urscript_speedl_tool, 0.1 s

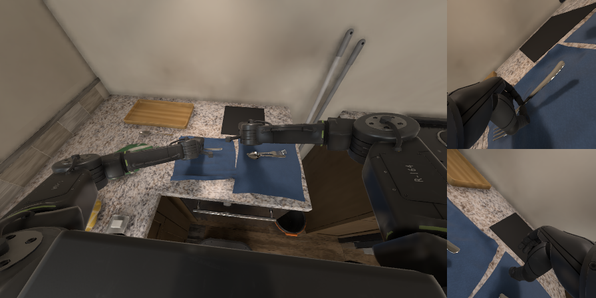R 82 527 443, 0 99 15, 0 -15 99, 37, tips 12 15 104, 17 64 105, 3 64 105, -10 65 102, -23 66 92. L -107 607 426, 0 99 10, -8 10 -99, 0, tips 15 -32 90, 16 -46 91, 5 -38 53, -9 -36 47, -19 -35 43. Base. Head 6 54. Camera 1541, 0 81 58, 100 0 0

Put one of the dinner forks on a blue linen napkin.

speedl(in_tool([0.000, 0.000, 0.000, 0.00, 0.00, 0.00]), a=5) # right
rq_move(137) # right
set_thumb([0.000, 0.000, 0.000]) # right
set_index([0.000, 0.000, 0.000]) # right
set_middle([0.000, 0.000, 0.000]) # right
set_ring([0.000, 0.000, 0.000]) # right
set_little([0.000, 0.000, 0.000]) # right
speedl(in_tool([-0.003, 0.000, 0.023, 0.00, 0.00, 0.00]), a=5) # left
rq_move(255) # left
set_thumb([0.000, 0.000, 0.000]) # left
set_index([0.000, 0.000, 0.000]) # left
set_middle([0.000, 0.000, 0.000]) # left
set_ring([0.000, 0.000, 0.000]) # left
set_little([0.000, 0.000, 0.000]) # left
set_base([0.000, 0.000, 0.00])
set_head([0.00, 0.00])
